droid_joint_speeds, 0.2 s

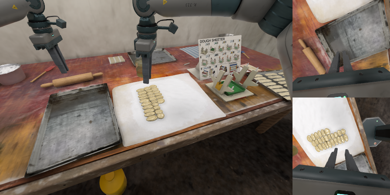R joints 119 15 -101 91 -62 87 -3, 571 0 238, 0 -1 -100, -97 24 0, 30. L joints 115 49 -101 80 -76 101 -52, 650 407 236, 1 -1 -100, -99 -12 -1, 12. Torso joints 604. Base. Head 0 42. Camera 137 6 516, 74 0 -67, 0 -100 0

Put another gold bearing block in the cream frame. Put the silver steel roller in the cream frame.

[-0.01, 0.00, 0.00, -0.02, 0.00, 0.00, -0.02, 0.77, -0.01, -0.02, 0.00, -0.03, 0.00, 0.00, -0.01, 0.90, 0.000, -0.088, 0.055, 0.22, 0.00, 0.00]
